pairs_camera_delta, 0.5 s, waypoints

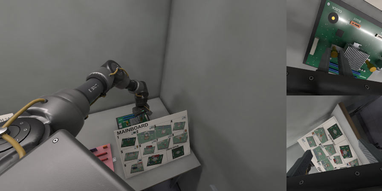R 262 417 496, -6 -22 97, -16 97 21, 110. L -16 165 925, 0 73 68, -87 34 -36, 19. Base. Head 34 43. Camera 1624, 0 -73 -69

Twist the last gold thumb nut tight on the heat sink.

R: position x=+0 y=+0 z=+1 | L: position x=+0 y=+1 z=+2 rotation rx=+0.3 ry=-8.7 rz=-8.2 grip=+4 | base forward=+0 left=+0 turn_left=+0.0
